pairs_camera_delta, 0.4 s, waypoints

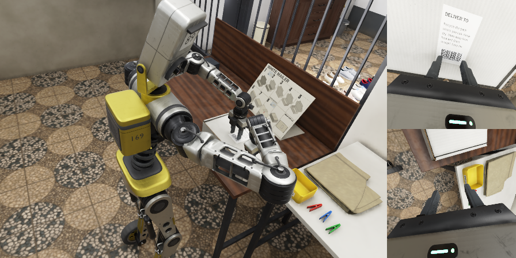R 274 109 1112, 25 61 76, 83 -53 15, 60. L 214 25 1390, -5 75 66, 49 59 -64, 44. Base. Camera 1824, 8 -76 -64

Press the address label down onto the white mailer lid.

R: position x=+0 y=+0 z=+0 rotation rx=+0.0 ry=+0.2 rz=-0.1 | L: position x=-6 y=-41 z=-22 rotation rx=+0.3 ry=+0.2 rz=-0.1 grip=+14 | base forward=+0 left=+0 turn_left=+0.0
